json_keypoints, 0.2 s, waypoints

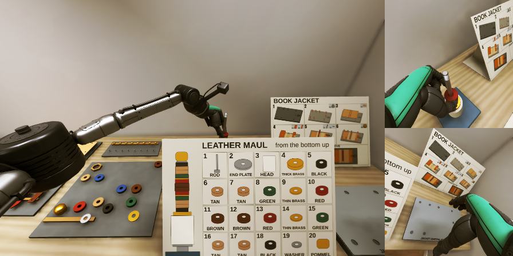R 379 -425 251, 0 0 -100, 97 -26 0, 96, tips 15 -12 123, 21 106 124, 4 106 125, -13 107 122, -28 104 102. L 648 -76 173, -14 -44 -89, -96 29 0, 16, tips 14 -25 124, 15 -68 125, 7 -45 63, -10 -43 56, -22 -42 51. Base. Camera 158 6 465, 87 6 -49, 7 -100 -1
{"right": {"points": [379.1, -425.5, 371.4, 322.6, -410.2, 251.6, 434.6, -440.5, 251.1], "thumb": [15.0, -12.0, 123.1], "index": [21.1, 105.6, 124.2], "middle": [4.0, 106.3, 125.3], "ring": [-12.5, 106.7, 121.6], "little": [-28.1, 104.4, 102.2]}, "left": {"points": [664.7, -22.5, 278.9, 630.9, -70.5, 172.6, 665.7, -80.9, 172.5], "thumb": [14.0, -25.3, 123.9], "index": [14.8, -68.4, 125.3], "middle": [6.7, -44.8, 62.9], "ring": [-10.2, -42.9, 55.9], "little": [-22.0, -42.2, 51.0]}, "base": [0.0, 0.0, 0.000]}

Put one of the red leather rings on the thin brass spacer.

{"right": {"points": [379.4, -425.5, 371.1, 322.9, -410.2, 251.4, 434.9, -440.4, 250.9]}, "left": {"points": [664.9, -22.6, 278.8, 638.4, -72.7, 172.5, 658.6, -78.7, 172.4], "thumb": [14.3, -35.1, 121.6], "index": [15.9, -60.3, 123.8], "middle": [6.7, -44.8, 62.8], "ring": [-10.5, -42.3, 56.1], "little": [-21.6, -42.2, 51.1]}}
